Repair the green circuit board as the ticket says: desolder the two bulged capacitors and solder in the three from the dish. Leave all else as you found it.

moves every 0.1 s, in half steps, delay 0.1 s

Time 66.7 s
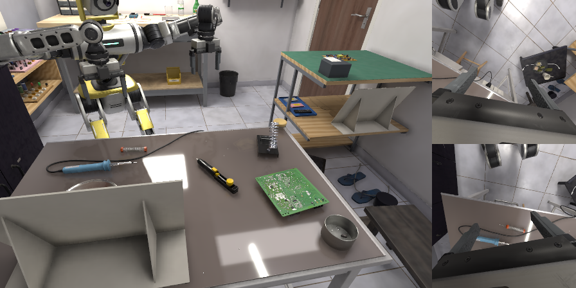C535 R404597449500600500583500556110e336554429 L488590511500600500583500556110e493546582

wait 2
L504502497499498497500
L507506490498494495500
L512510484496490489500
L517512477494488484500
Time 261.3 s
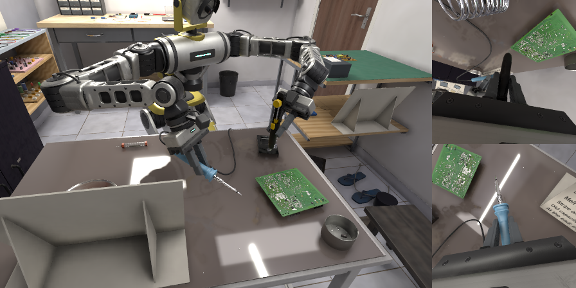C535 R488611373540590481450504413019e401570398 L540598403444567451566500425022e584562500

R403520519488488479500
R409534515488488479500 L500500500502502501500
R418546510488488479500
R434554504489490481500
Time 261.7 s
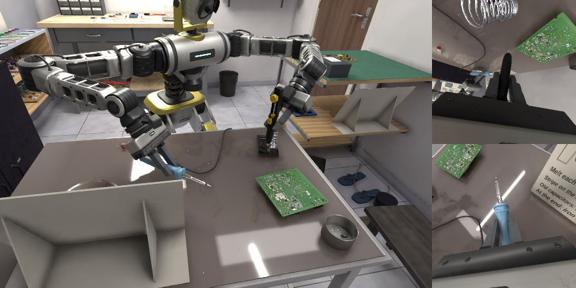C535 R468617377556580477459502409019e375565419 L539597406443567453564500423022e585561503

R451554501490492484500
R471546500
R489538499
R500534500
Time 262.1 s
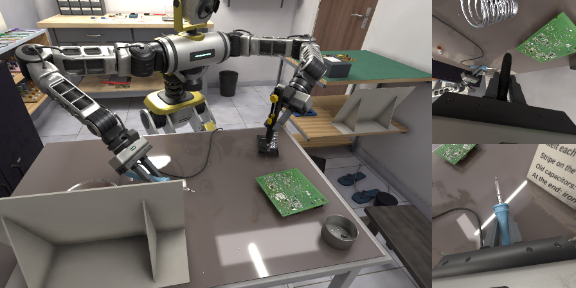C535 R459628377564573475464500407019e368560429 L539597406443567453564500423022e585561503

R500532500
R500518500
R500506500500500500519
R500500500
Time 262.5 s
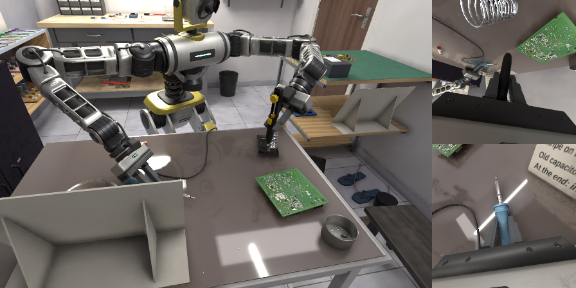C535 R459633377564573475464500407019e370561427 L539597406443567453564500423022e585561503

hold
hold
hold
hold
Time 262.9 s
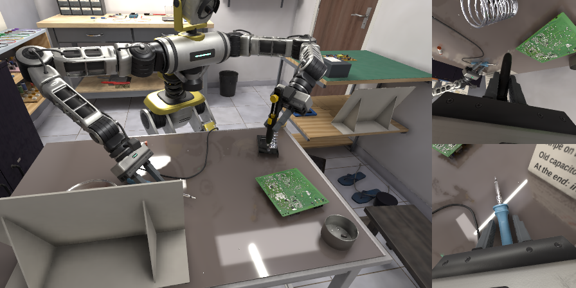C535 R459633377564573475464500407038e370561427 L539597406443567453564500423022e585561503

hold
R492470503e489502519
R488444507
R497440512501500503500
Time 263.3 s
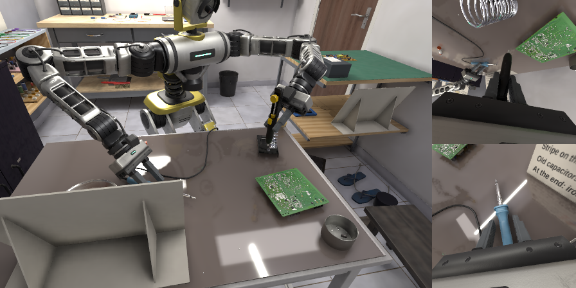C535 R458628378564573475464500407038e369561428 L539597406443567453564500423022e585561503

R511456519506500511508
R541484535510502525500
R569508550514502535512
R585518555516504541500
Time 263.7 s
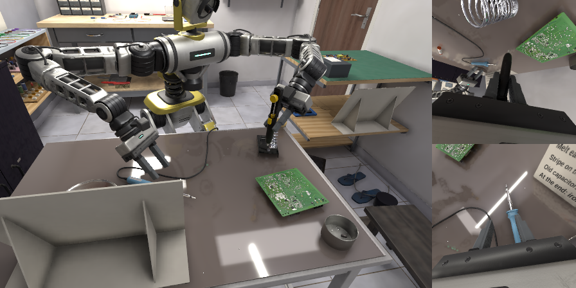C535 R464622384553582480463501407052e369561428 L539597406443567453564500423022e585561503

R586520556517506543507
R586520556517506543500
R586520558517504543506e665544407
R587518560517504543500e674526429
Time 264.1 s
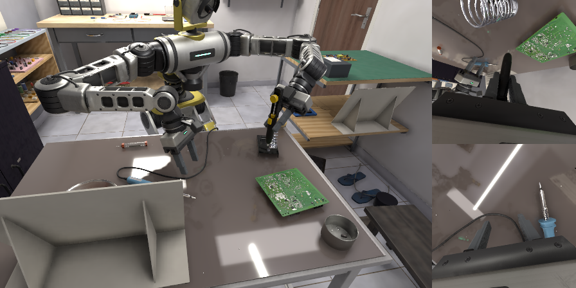C535 R483626396524597490459501409065e393573403 L539597406443567453564500423022e585561503

R581518558516502541500
R549528536510500527500
R513536515
R488530507
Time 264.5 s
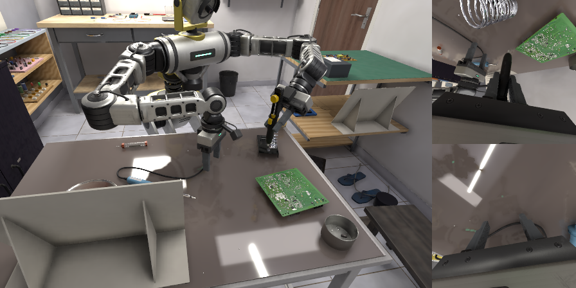C535 R497632405499600500458499409065e426578392 L539597406443567453564500423022e585561503

R473518511501500498500
R461508517
R455504521
R451504524
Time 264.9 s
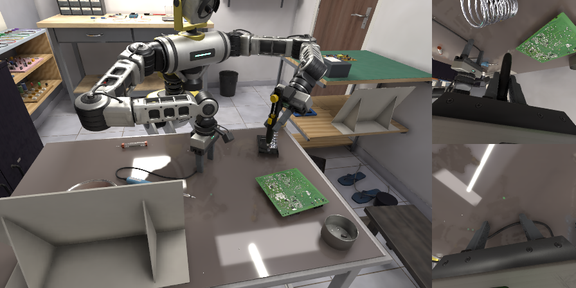C535 R490635408500600499458500409065e421580393 L539597406443567453564500423022e585561503

R450504523
R450504523
R451504524
R451504524
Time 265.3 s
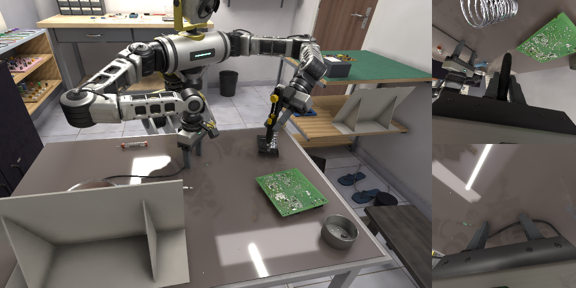C535 R480635413501600499458499409065e411579395 L539597406443567453564500423022e585561503

R452500522
R464484516
R483464508
R499446502
